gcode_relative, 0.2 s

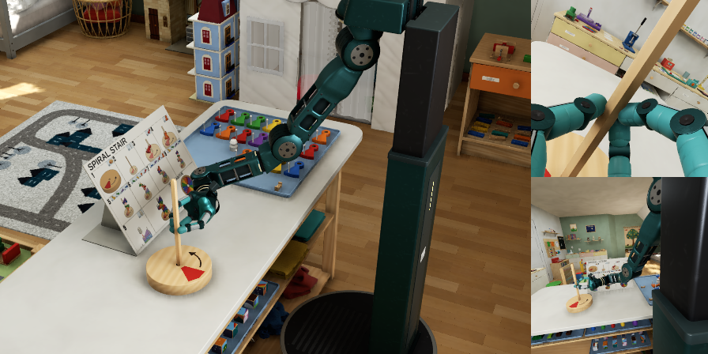R 397 468 156, 10 99 -1, 99 -10 0, 8, tips 0 -21 153, 7 4 148, -7 4 151. Base. Camera -529 1862 1327, 37 -77 -52, -90 -43 1

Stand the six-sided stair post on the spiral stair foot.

G91 G1 X0.1 Y0.0 Z-4.3 A0.0 B0.0 C0.0 S0.0
